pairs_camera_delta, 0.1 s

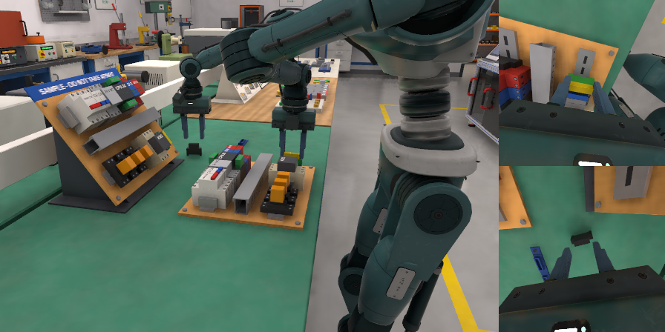R -176 -99 1200, 1 93 37, -100 -3 8, 41. L 117 -36 1032, -1 93 37, 97 9 -21, 41. Base. Camera 420, 0 -93 -37

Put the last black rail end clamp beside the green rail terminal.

R: position x=-1 y=+6 z=+1 rotation rx=+0.0 ry=-0.9 rz=-0.4 | L: position x=-1 y=+1 z=-2 grip=-9 | base forward=+0 left=+0 turn_left=+0.0
